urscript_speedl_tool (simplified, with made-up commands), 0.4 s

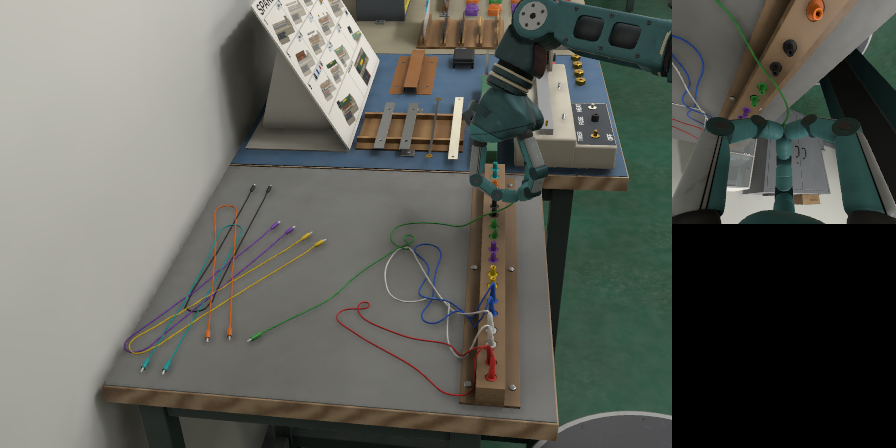R 224 601 972, 18 91 -37, 98 -21 -5, 2, tips 0 -10 137, 9 5 137, -7 4 136. Base. Camera 677, -3 54 84, 100 6 0

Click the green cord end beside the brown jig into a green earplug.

speedl(in_tool([0.009, -0.072, 0.037, 0.01, 0.03, -0.01]), a=5)
rq_move(255)
set_thumb([0.000, 0.000, 0.000])
set_index([0.000, 0.000, 0.000])
set_middle([0.000, 0.000, 0.000])
set_base([0.000, 0.000, 0.000])
